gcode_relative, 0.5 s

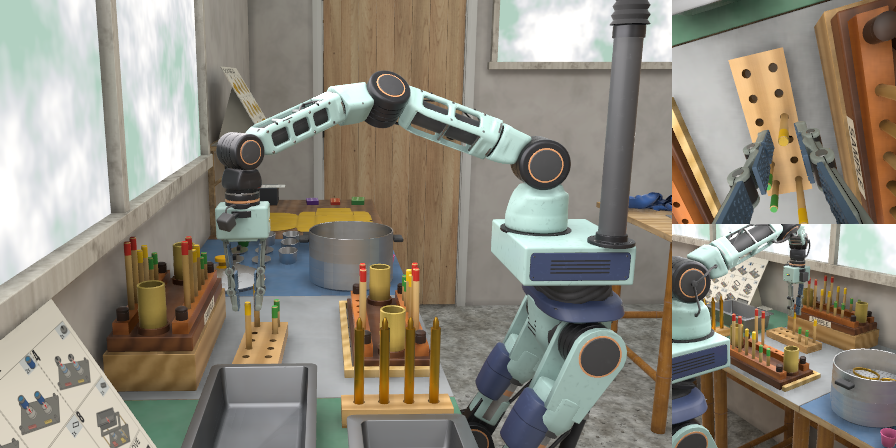R 639 207 130, -1 0 -100, 100 1 -1, 29. Base. Camera 490 1442 541, -2 -98 -21, -100 2 0

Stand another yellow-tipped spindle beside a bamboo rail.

G91 G1 X0.8 Y-0.2 Z-2.1 A0.0 B0.0 C0.0 S0.0
